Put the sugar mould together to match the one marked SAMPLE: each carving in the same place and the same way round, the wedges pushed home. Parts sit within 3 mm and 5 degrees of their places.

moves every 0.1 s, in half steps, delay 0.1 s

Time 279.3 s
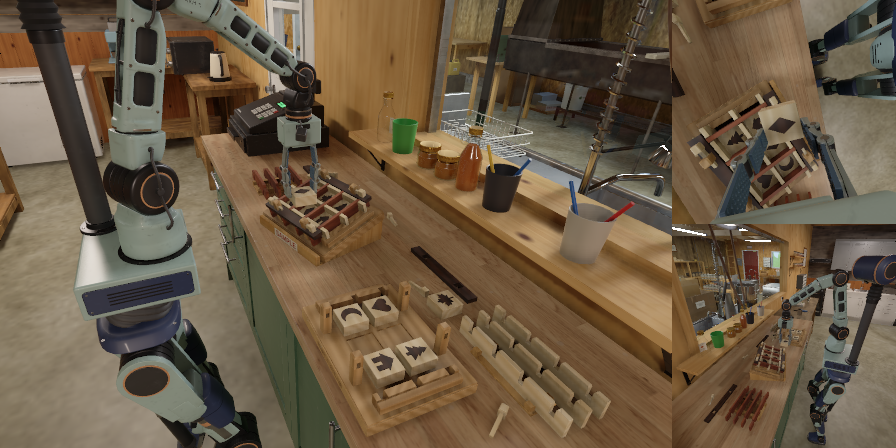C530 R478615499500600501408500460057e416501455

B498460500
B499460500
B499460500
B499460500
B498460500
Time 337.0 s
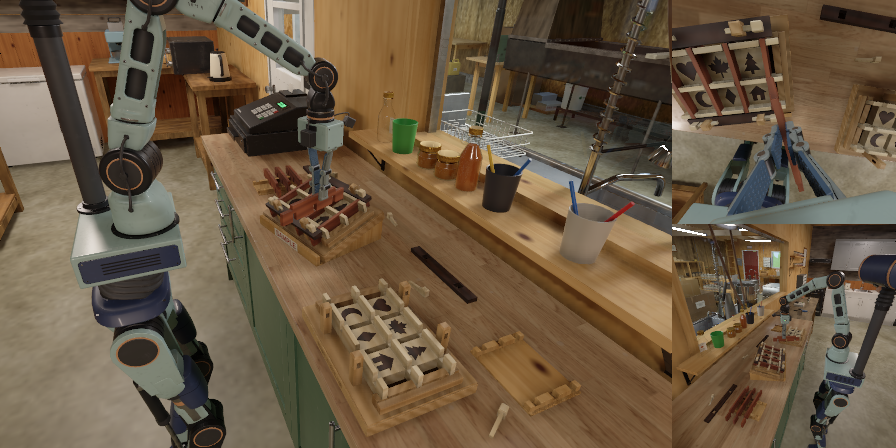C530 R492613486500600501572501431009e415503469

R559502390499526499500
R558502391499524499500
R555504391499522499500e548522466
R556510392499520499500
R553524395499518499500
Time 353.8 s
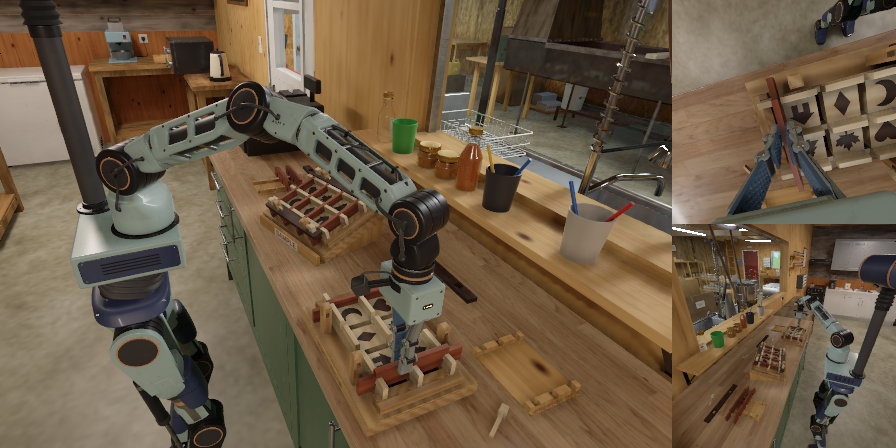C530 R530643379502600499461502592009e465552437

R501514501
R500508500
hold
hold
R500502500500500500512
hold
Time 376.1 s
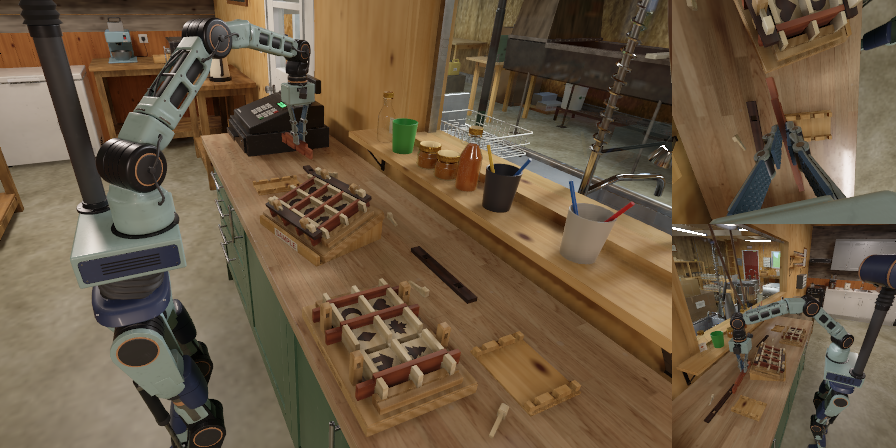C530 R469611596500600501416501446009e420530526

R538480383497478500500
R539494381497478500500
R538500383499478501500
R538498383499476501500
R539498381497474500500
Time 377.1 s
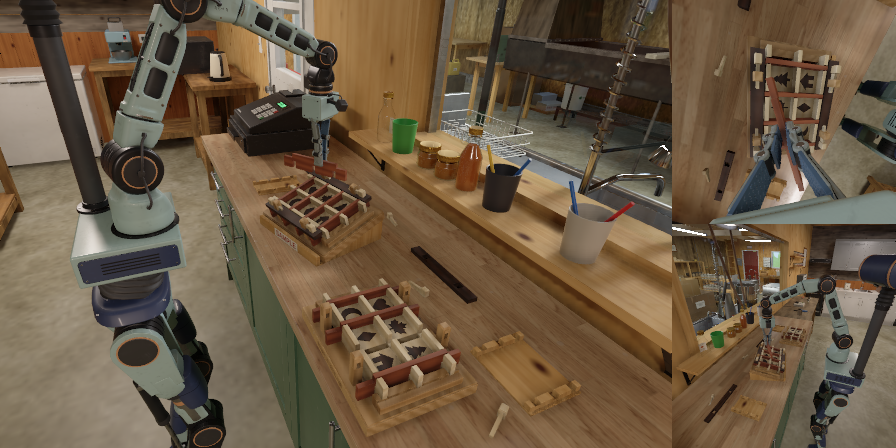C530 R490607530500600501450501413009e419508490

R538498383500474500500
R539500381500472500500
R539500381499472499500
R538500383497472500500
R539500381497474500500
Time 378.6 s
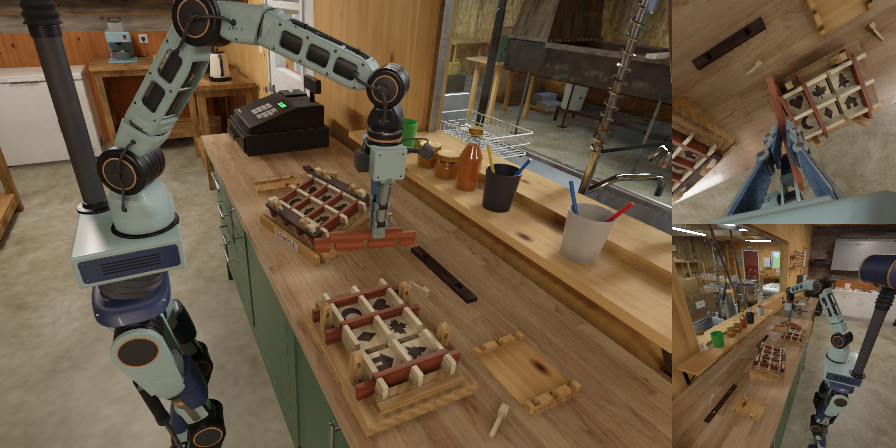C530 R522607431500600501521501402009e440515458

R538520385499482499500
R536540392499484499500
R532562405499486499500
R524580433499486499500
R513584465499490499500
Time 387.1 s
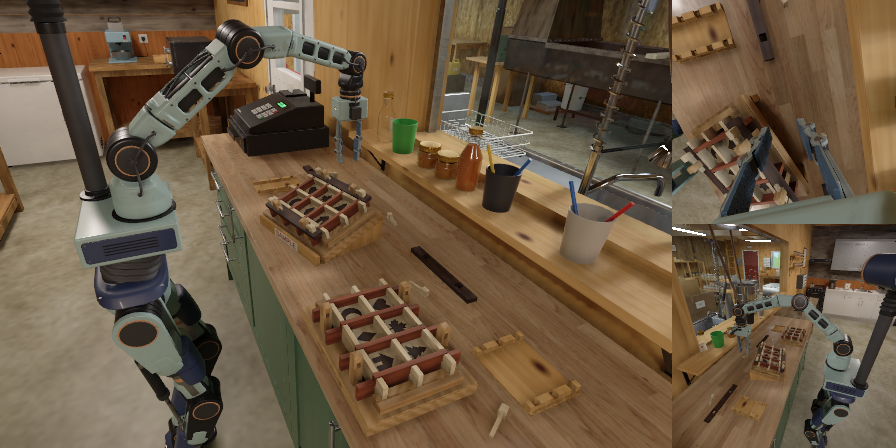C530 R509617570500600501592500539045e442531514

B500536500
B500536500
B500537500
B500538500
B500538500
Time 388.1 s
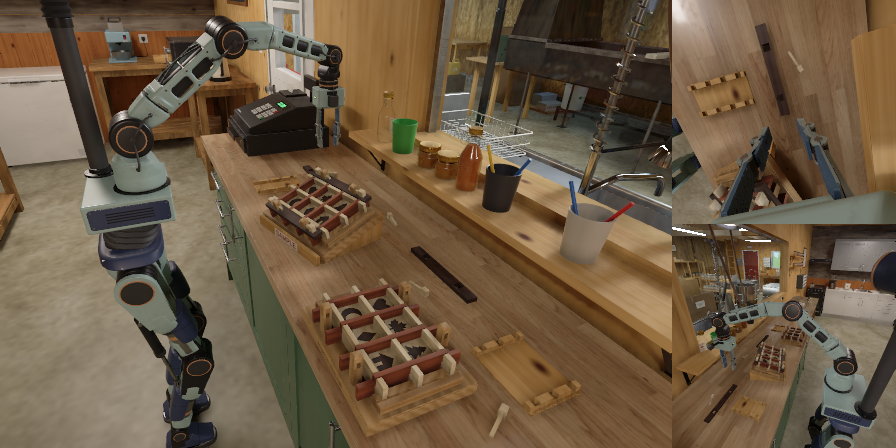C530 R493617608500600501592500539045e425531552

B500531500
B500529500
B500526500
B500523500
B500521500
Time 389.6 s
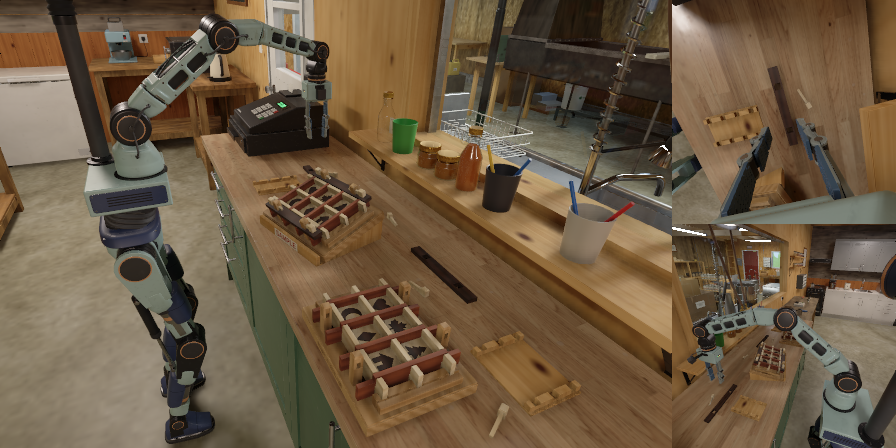C530 R483617630500600501592500539045e415531576

R501548499
R503578500
R500598500
R500604500
R500594500
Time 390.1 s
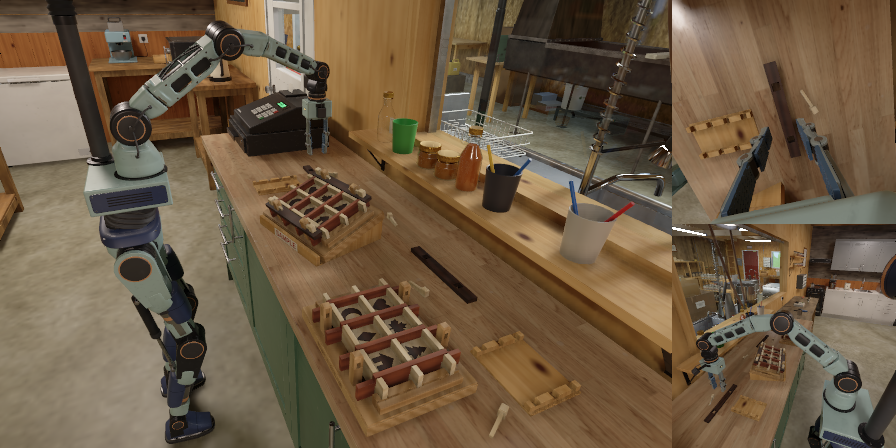C530 R483636630499600501592500539045e418536578

R499570501
R499542501
R500520500
hold
hold
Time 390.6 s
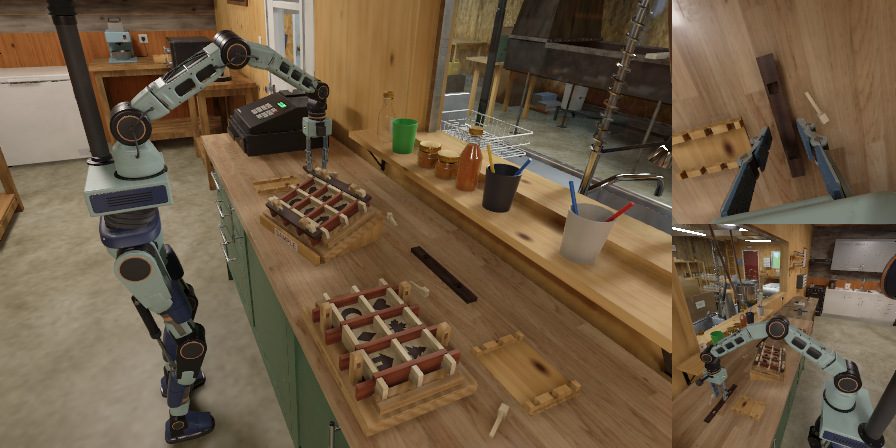C530 R483650630500600501592500539045e422542580

hold
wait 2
R499518499
R499536499
R500540500
R500532500
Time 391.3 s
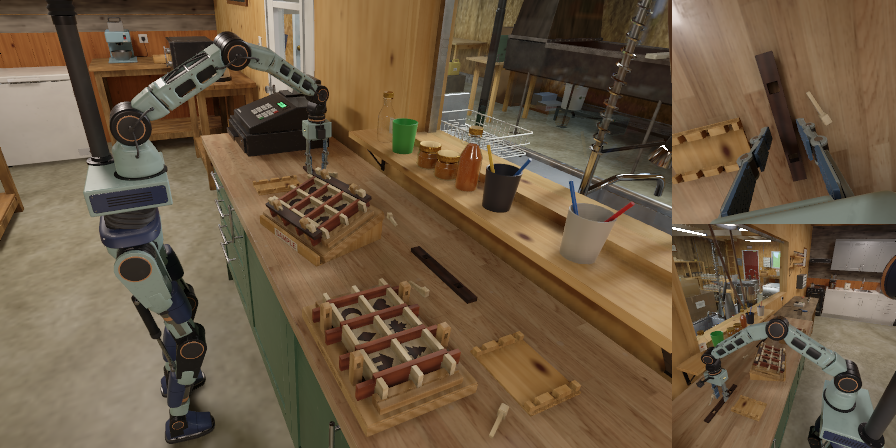C530 R483653630500600501592500539045e422544580

R500518500
hold
hold
R500500500500500500472
hold
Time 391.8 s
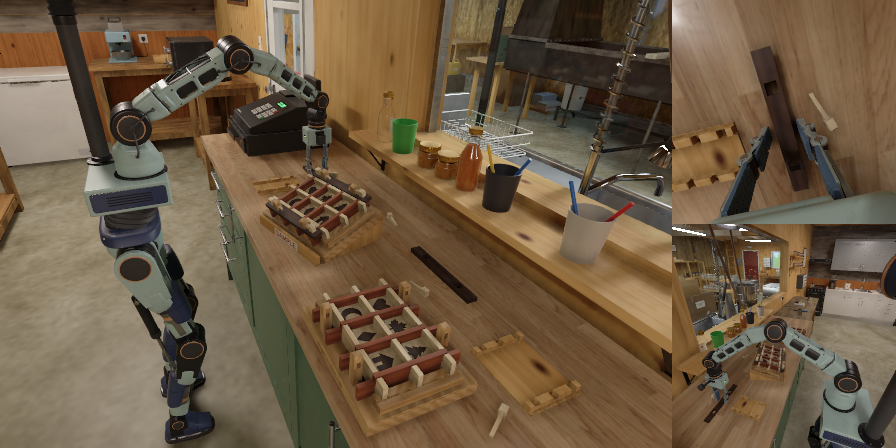C530 R483658630500600501592500539045e423546581

hold
hold
hold
hold
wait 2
R500480500
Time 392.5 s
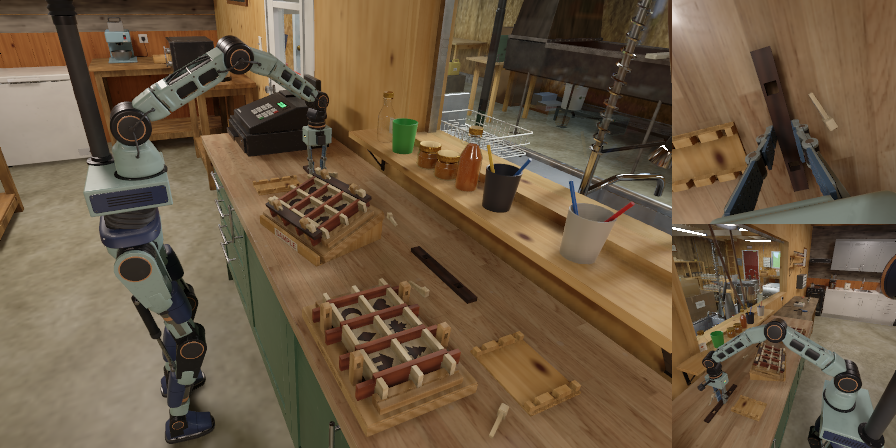C530 R483658630500600501592500539028e423546581

R499458499
R499428496
R500408494
R500400489
R500398483499500501500
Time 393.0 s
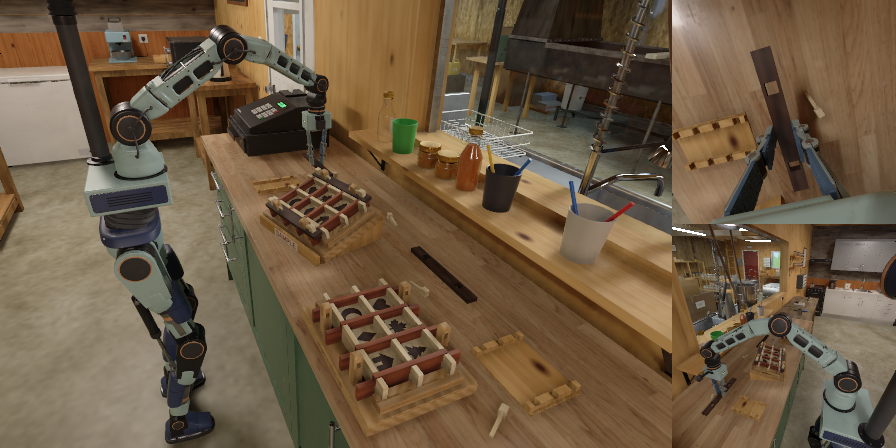C530 R483641629500600501592499539028e420539578

R501402473
R501404465
R500412449
R500420438
R500436424
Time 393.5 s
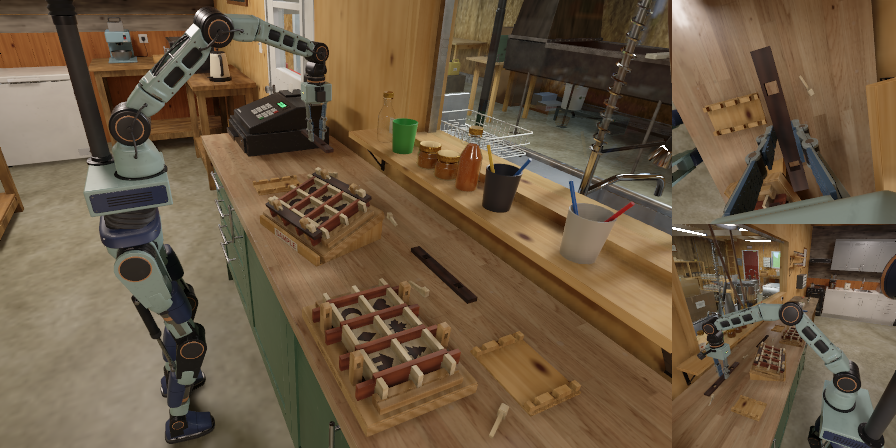C530 R482615619500600501592499539028e413527570

R500452412
R498472405
R500486401
R501494397
R501498397
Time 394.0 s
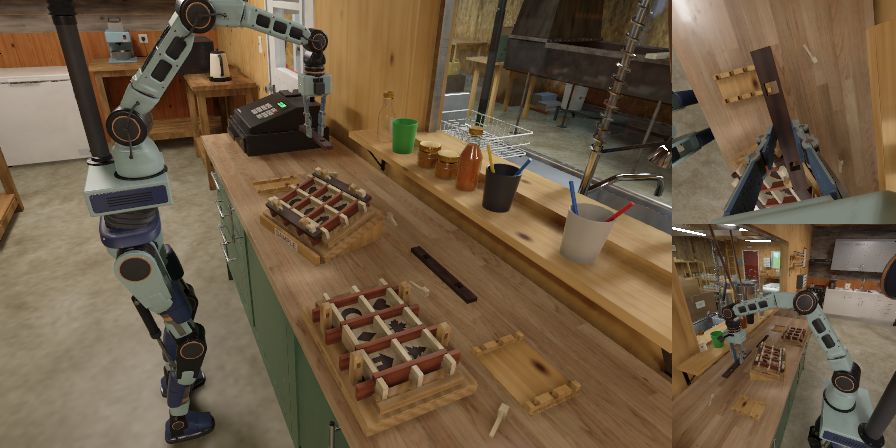C530 R482605594500600501592499540028e406517557

R500500395
R500502398
R498506405
R500510415
R501510439
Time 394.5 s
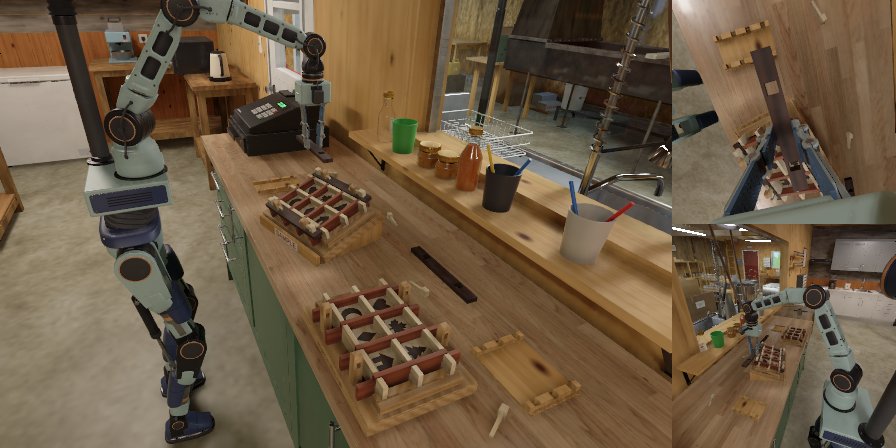C530 R482606566500600501592500539028e400512547

R500510463
R500508486
hold
R500500500
hold
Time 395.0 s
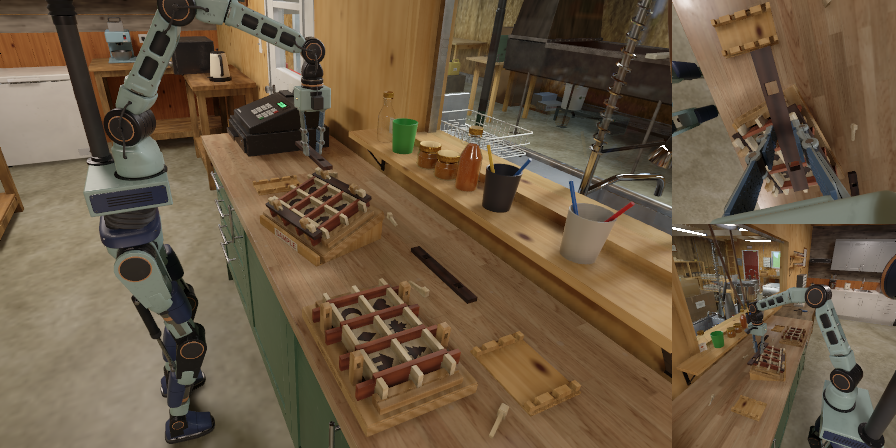C530 R482608559500600500592500539028e400512544

hold
B500499500
B500497500
B500494500
B500492500
B500490500
B500488500
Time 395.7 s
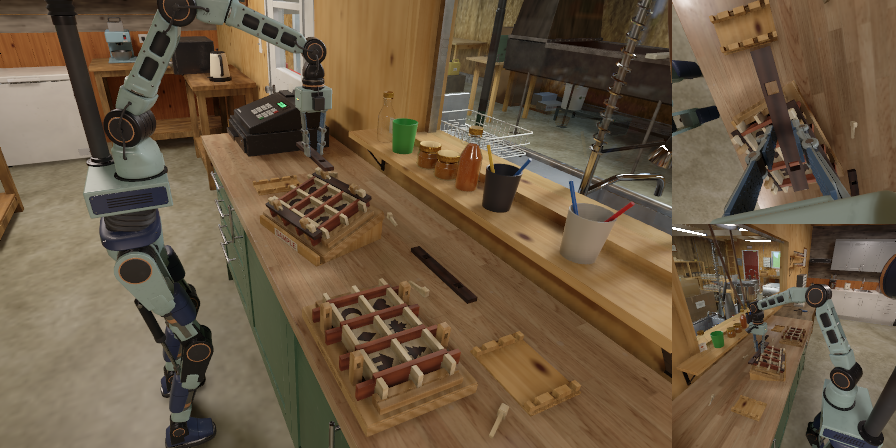C530 R483608556500600500592500539028e401512541

B500486500
B500484500
B500482500
B500480500
B500478500
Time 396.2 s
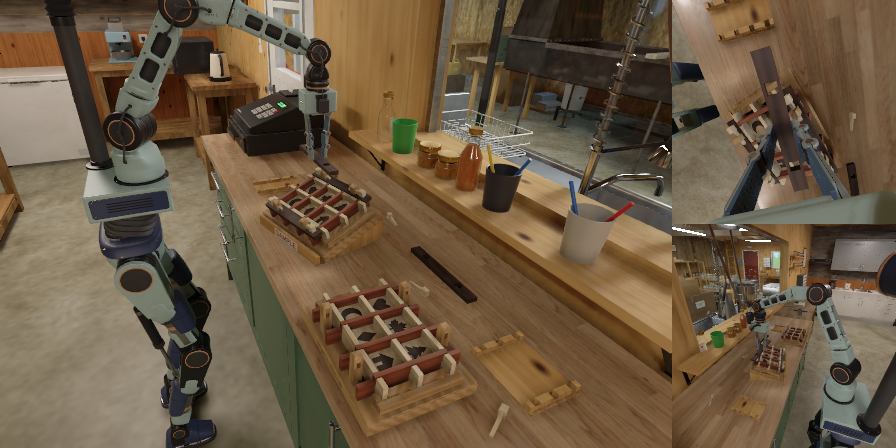C530 R487608549500600500592500539028e404512534

B500476500
B500474500
B500472501
B500471501
R500500500500498500500 B500470500
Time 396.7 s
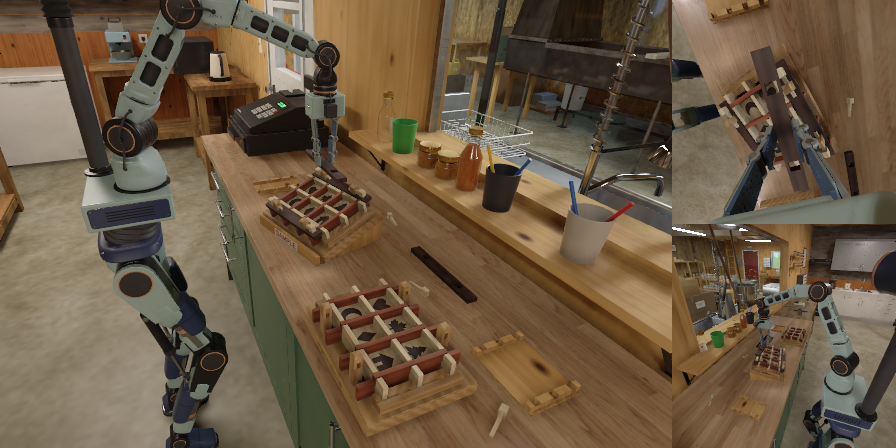C530 R492608536500600500592500540028e410512522

B500468500
B500467500
B500465500
B500465500
B500464500
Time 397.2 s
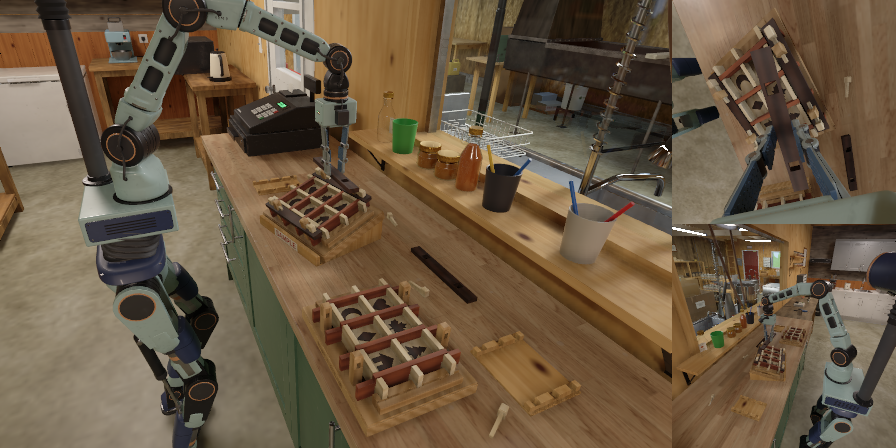C530 R500608519500600500591500540028e417512505

B500462500
B500461501
B500461501
B500462500
B500461500
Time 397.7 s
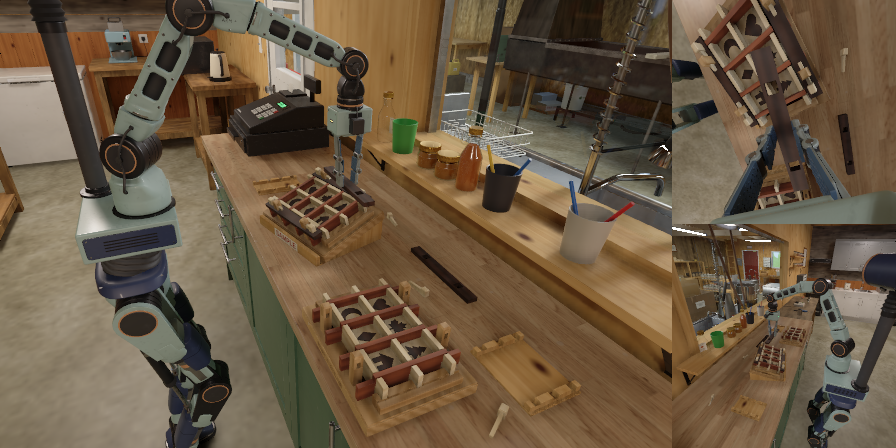C530 R509608498500600500591500541028e427512482

B500460500
B500460500
B500460500
B500461500
B500461500
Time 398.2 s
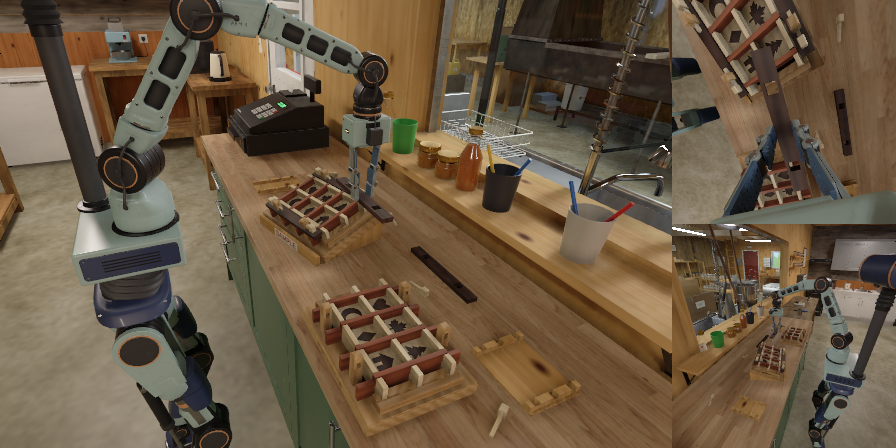C530 R517608480500600500591500541028e434512466

B500461501
B500461501
B500462500
B499462500
B499463500
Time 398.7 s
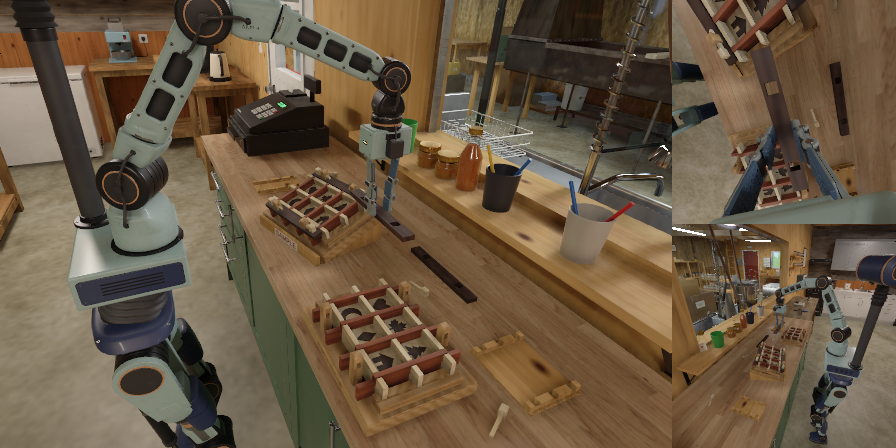C530 R527608459500600500591500541028e445512443

B500465500
B501466500
B500467500
B500468500
B500470500
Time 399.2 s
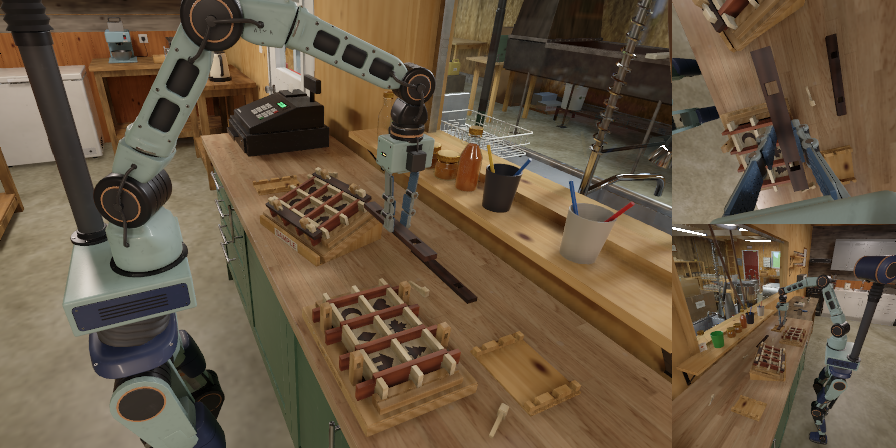C530 R534608443500600500591500541028e451512429

B500471501
B500472501
B500474500
B500477500
B500478500
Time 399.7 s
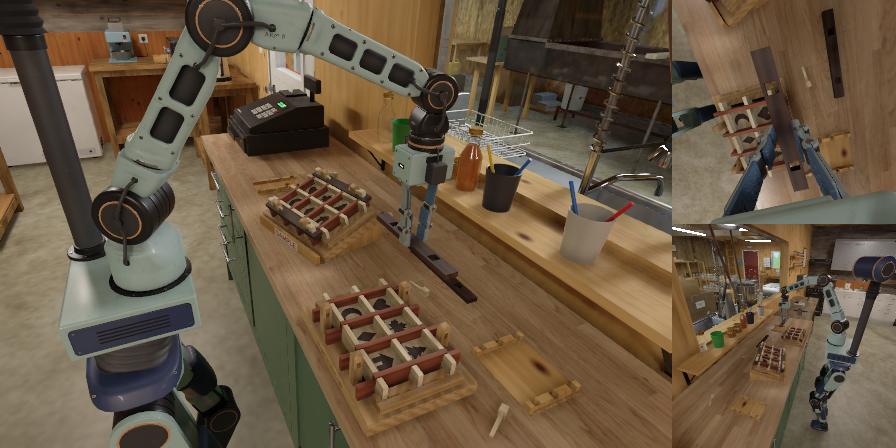C530 R541608428500600501591500541028e459512412

B500480500
B500482500
B500484500
B500486500
B500488500
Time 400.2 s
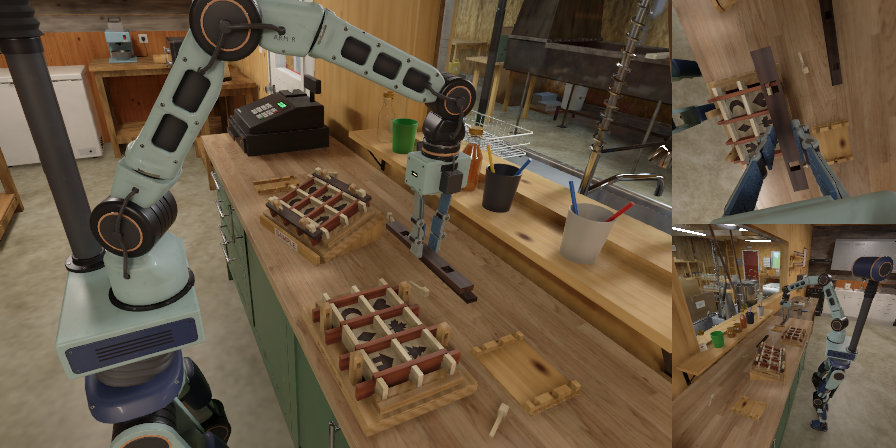C530 R544608420500600500591500541028e462512405

B500490500
B500492500
B500495500
B500497500
hold
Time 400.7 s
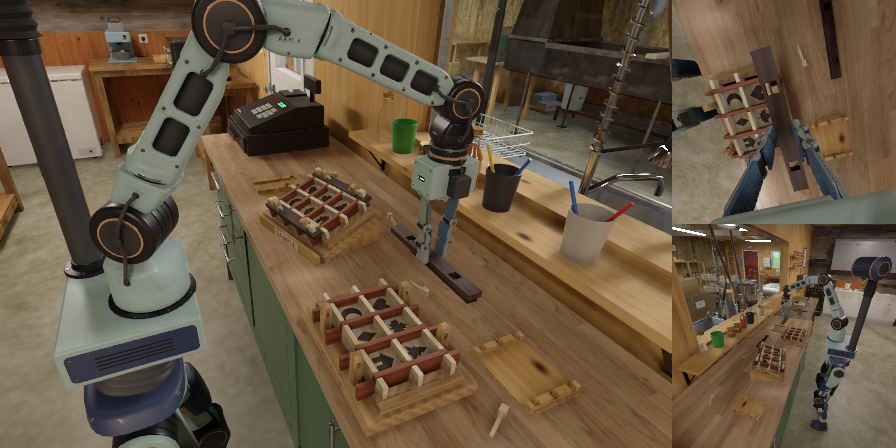C530 R546608416500600500591500541028e464512400

hold
R499510496
R496522490
R496548490
R499570496500502500500
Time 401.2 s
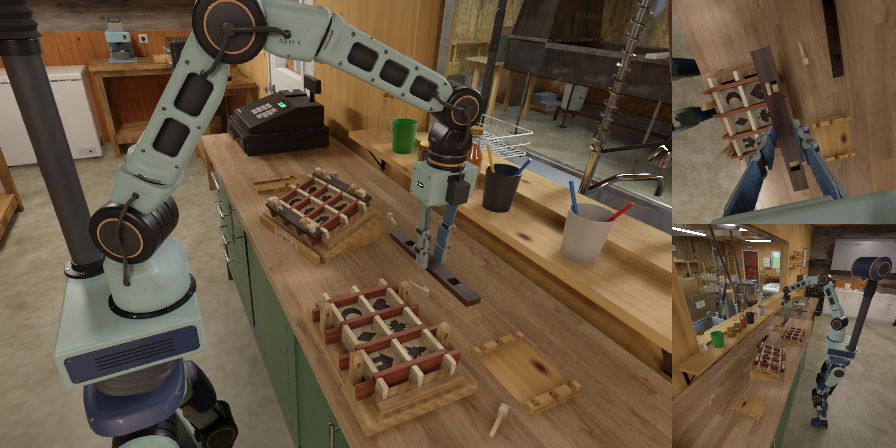C530 R546612415500600500591500541028e464512400

R500574500
R500564500501502499500
R499546499
R500528500
R500512500
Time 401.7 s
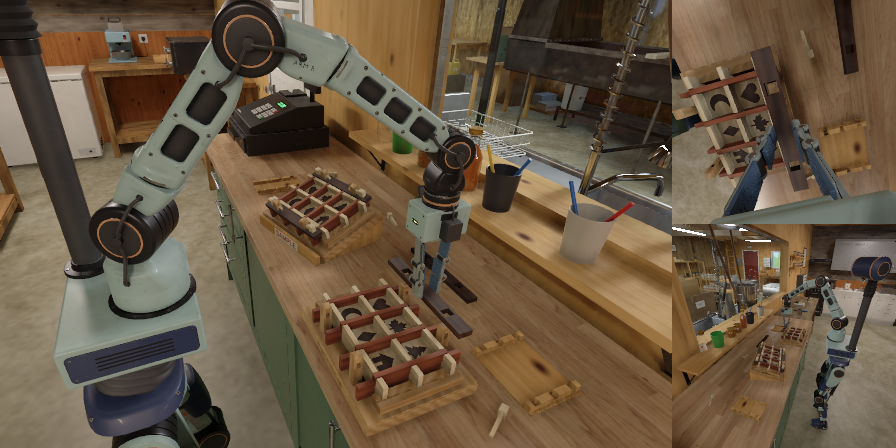C530 R546629414500600501592500539028e470516399

hold
hold
R500500500
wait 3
R500510500
R500522500499500501500
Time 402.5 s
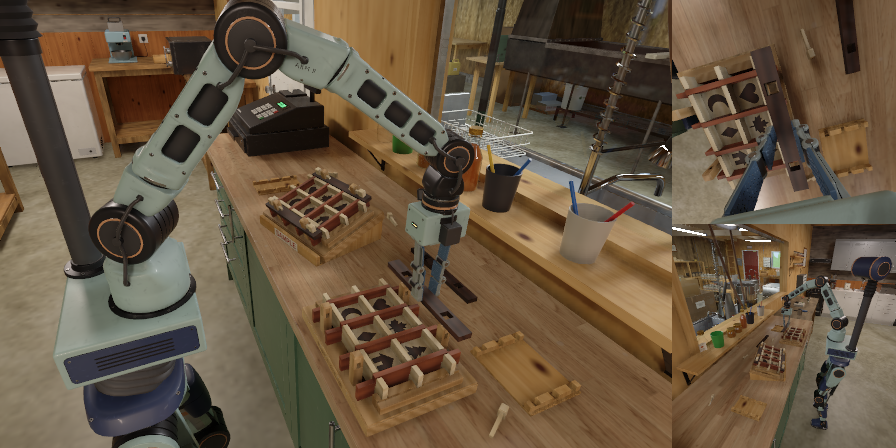C530 R546630415500600501592499539028e471516399

R500528500
R500526500
R500526500
R500526500
R500524500
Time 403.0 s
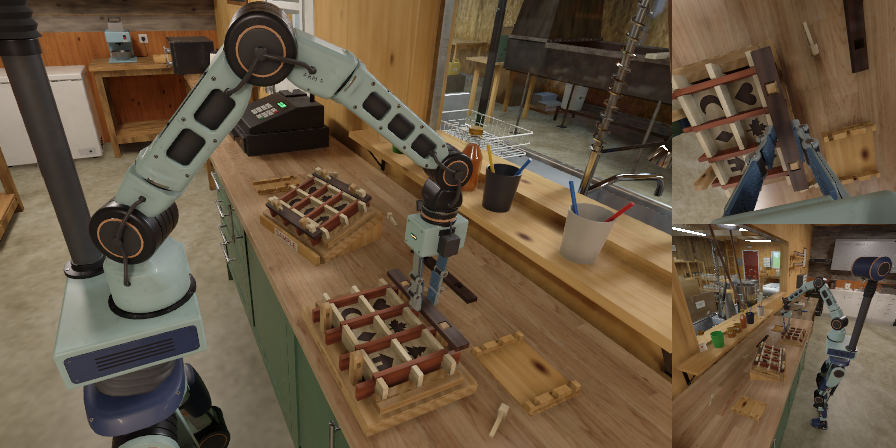C530 R546637415500600500592500539028e474519400

R500520500
R500512500
hold
R500500500
hold
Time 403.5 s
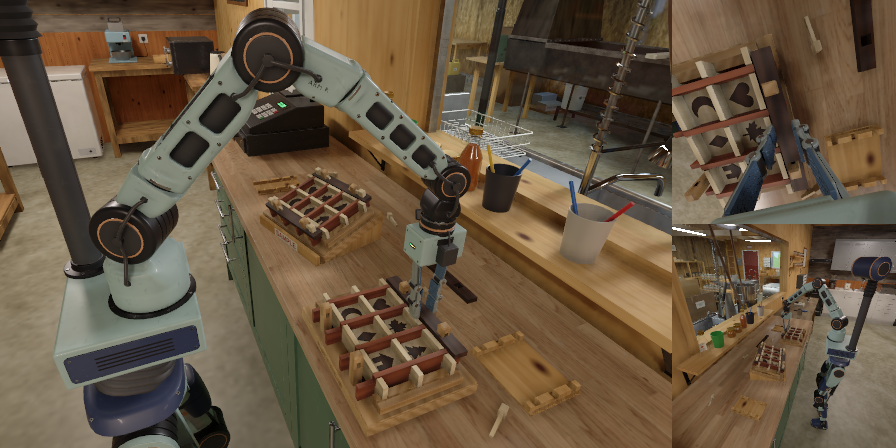C530 R546641415499600500592500539028e476521400

R500500500500500500510
R500500500500500500508
hold
hold
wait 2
R501484501
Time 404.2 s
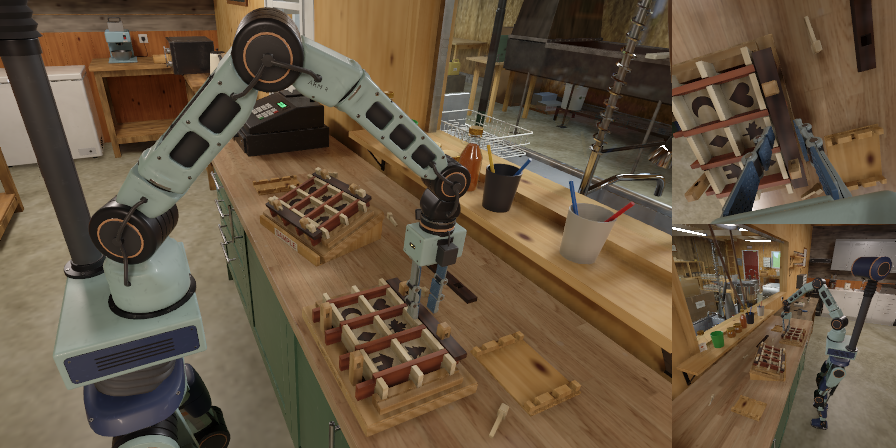C530 R546641415500600500592500539036e476521400

R504468507500500500510
R514458534
R524462564
R534472582
R537484588500498500500
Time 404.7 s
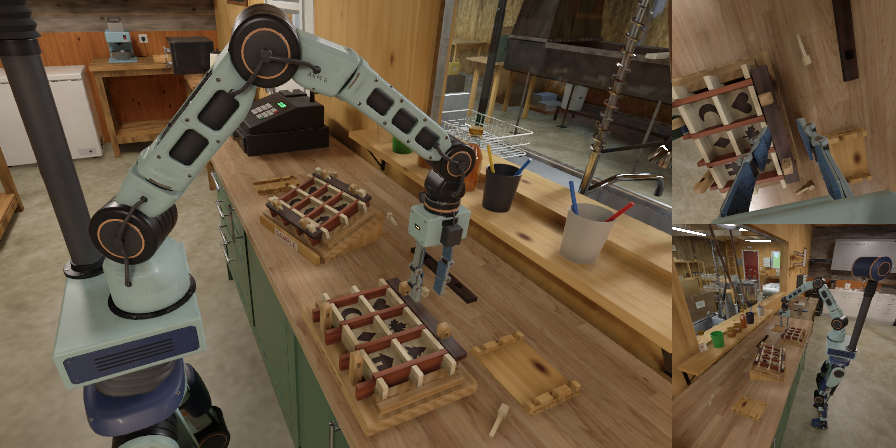C530 R549633422500600500592500539046e475520403

R538492589
R540496593
R538502592
R537504590
R538510589
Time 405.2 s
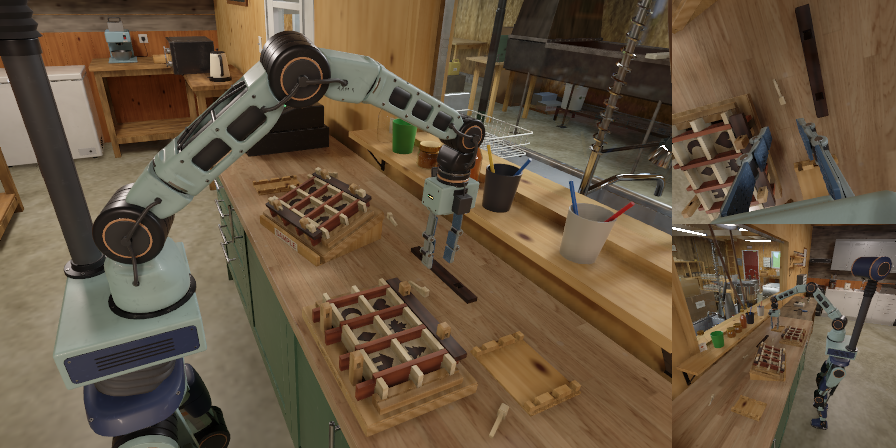C530 R559630447499600500592501540046e484530415

R538520589
R536536583
R531548573
R523560554
R514566534
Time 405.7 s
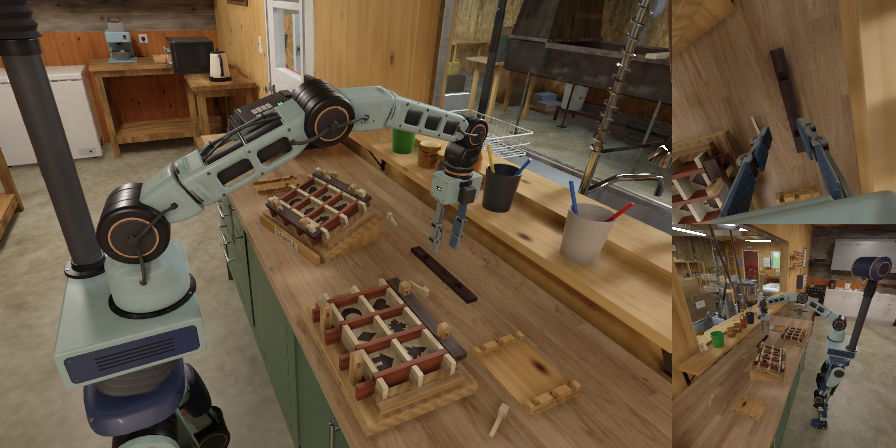C530 R569637470499600500592501540046e494551430

R509554514501500496500
R504536504
R500516500501500499500
hold
hold
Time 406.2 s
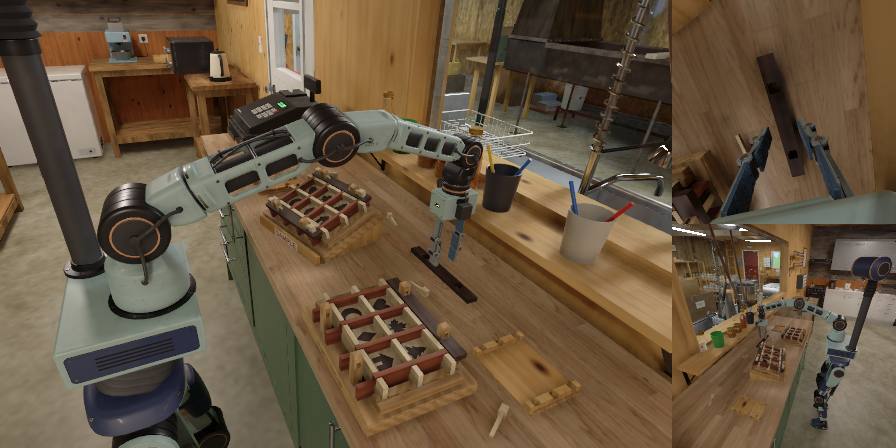C530 R571650474500600501592500540046e496560433

hold
hold
hold
R501518499
R501536499
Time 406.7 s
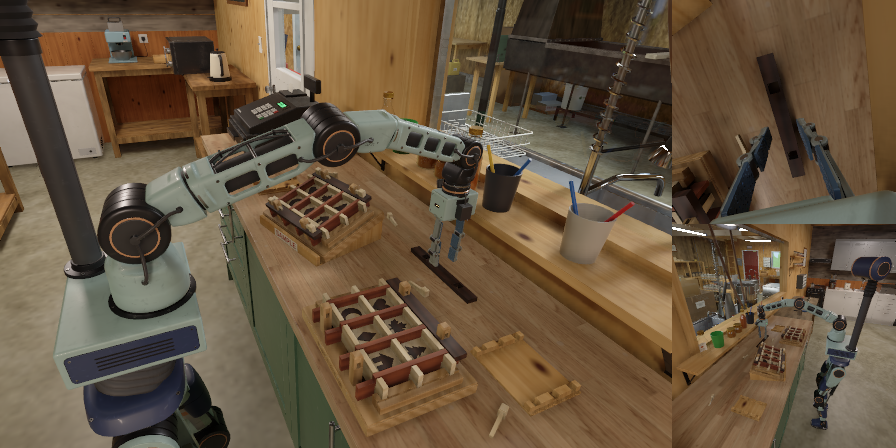C530 R571650474500600501592500540046e496560433

R500540500
R500530500
R500518500
hold
hold
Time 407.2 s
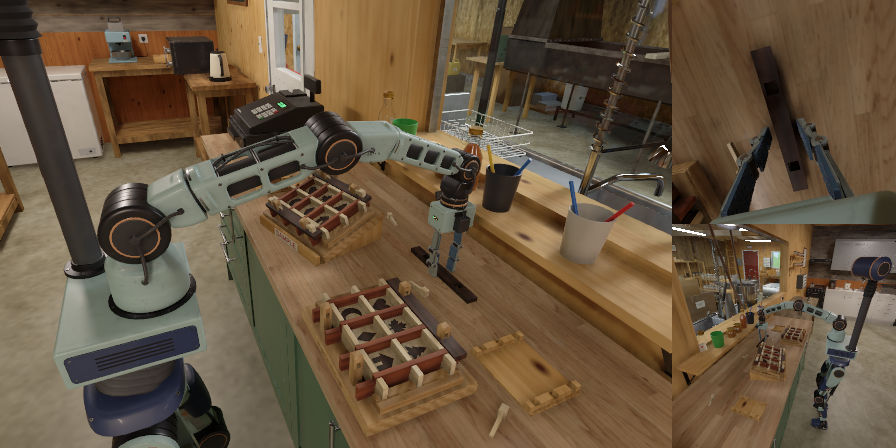C530 R571658474500600501592500540046e497564434

R500498500500500500472
hold
hold
hold
hold
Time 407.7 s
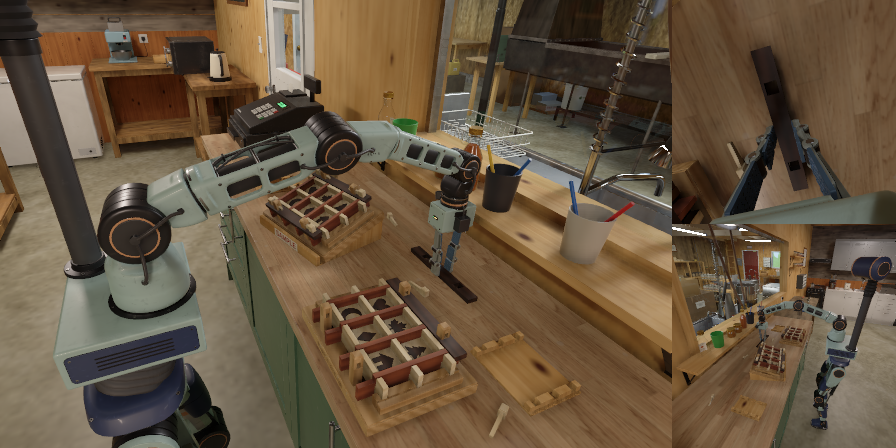C530 R571658474500600501592500540028e497564434

hold
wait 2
R500482500
R499460499
R494430494
R489412489
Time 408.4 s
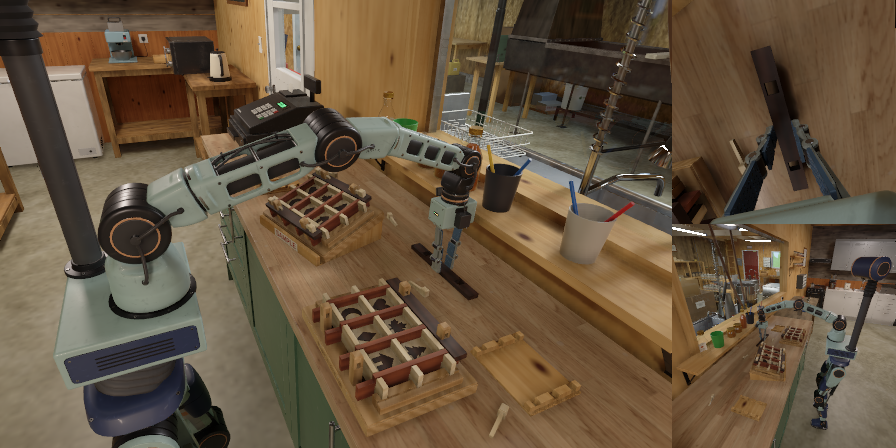C530 R571654474500600501592500540028e496561433

R480406477
R470410465
R459422451
R449436441
R440456432
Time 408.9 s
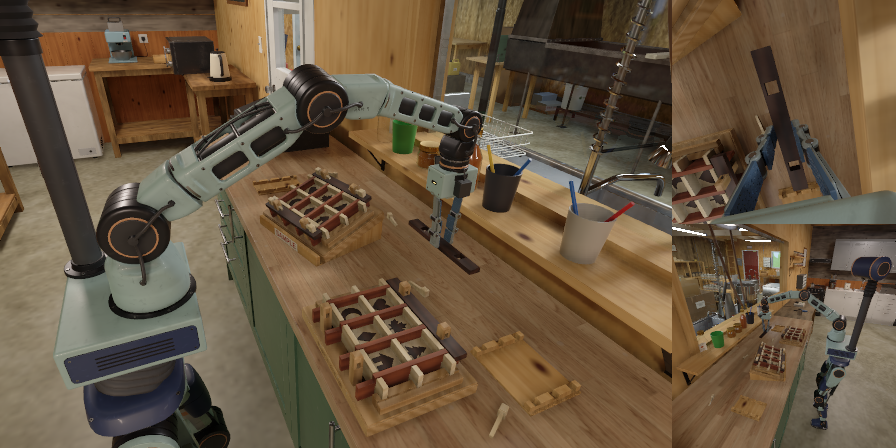C530 R564630466501600501592499540028e488540426

R436472428
R436486425
R433494422
R433498422
R435498424
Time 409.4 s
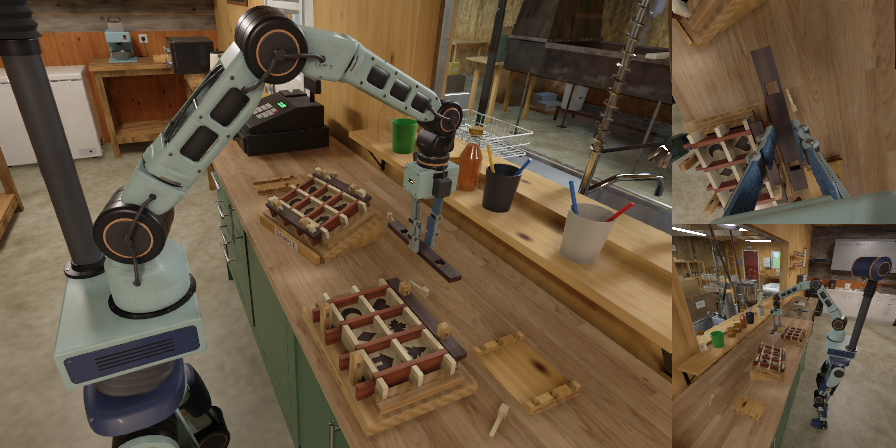C530 R545623444501600501592499540028e470516410

R435500424
R433500422
R433500422
R432498424
R435500424
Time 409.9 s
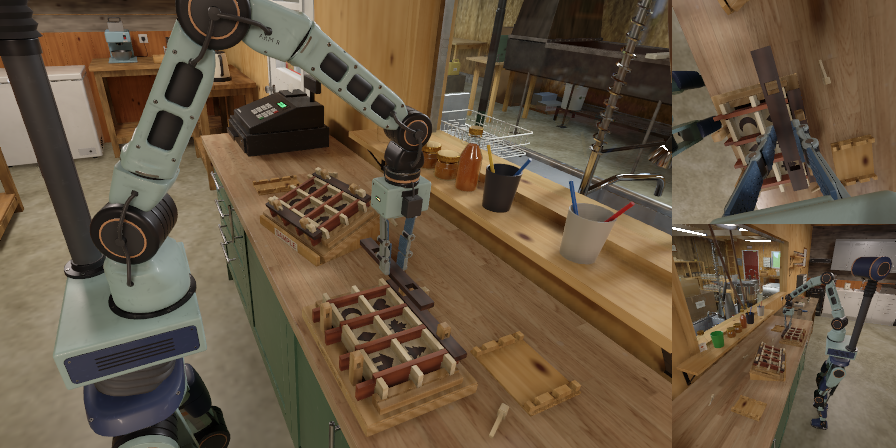C530 R527623423501600501592499540028e453506402

R435500424
R433502422
R433504422
R440512429
R449518441
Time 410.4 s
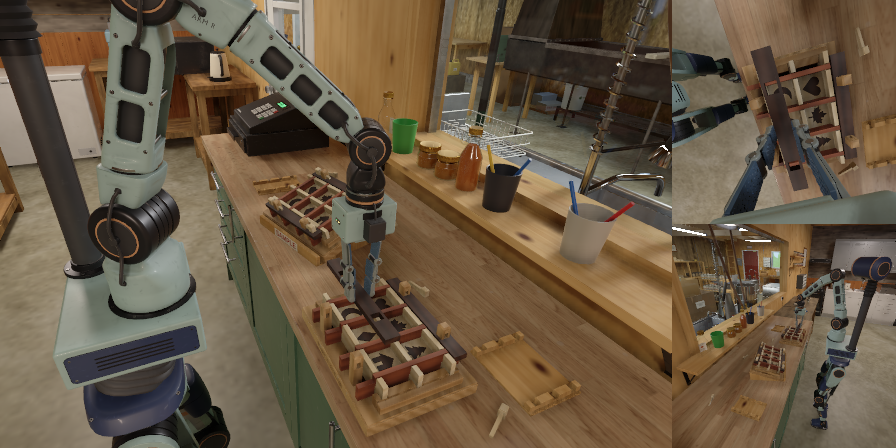C530 R508624402501600501592499540028e437501399

R472526466
R491526489
R501518499
hold
hold
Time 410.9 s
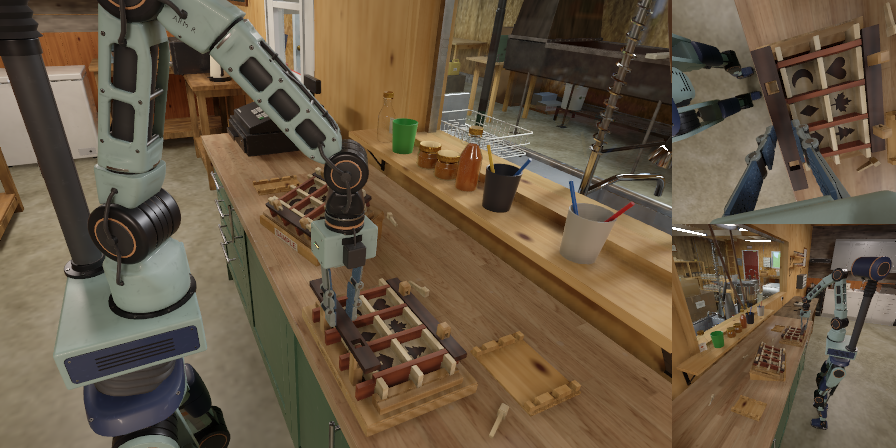C530 R503630396500600500592500540028e438501398

hold
hold
hold
hold
R499510501500502500500
R499520501
